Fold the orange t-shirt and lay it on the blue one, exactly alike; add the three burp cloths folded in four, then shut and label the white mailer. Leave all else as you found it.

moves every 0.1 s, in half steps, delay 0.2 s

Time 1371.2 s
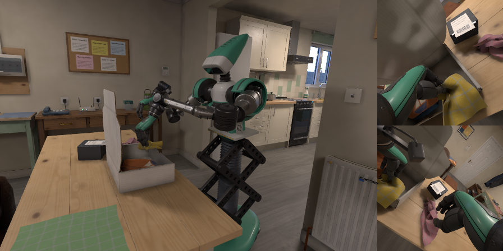C512 R435553547488599492417486446019t515530624i521564625m504564625r487564622l472566609e471562630 L446575492513599507587486546000t518457625i521443627m502452626r488454622l473452609e535534457

hold
hold
hold
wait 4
L496504495
L491510492
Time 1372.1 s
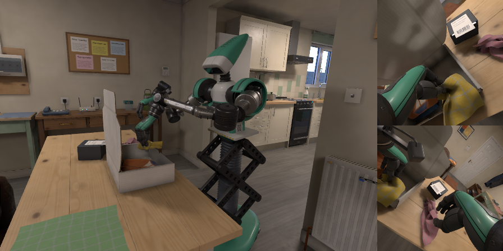C512 R435553547488599492417486446019t515530624i521564625m504564625r487564622l472566609e471562630 L446575492512599506588486546000t518457625i521443627m502452626r488454622l473452609e535534457

L487512490
L486512489
L486514489
L486516489
L484516488
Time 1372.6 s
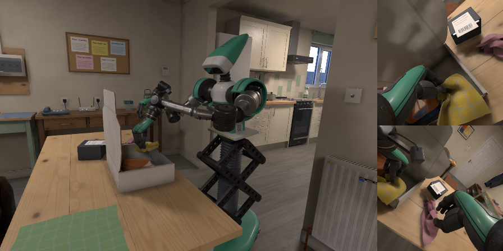C512 R435553547488599492417486446019t515530624i521564625m504564625r487564622l472566609e471562630 L443577490513599506588486546000t518457625i521443627m502452626r488454622l473452609e535535458

L482518487
L481520486
L481520486
L482520487
L482520487
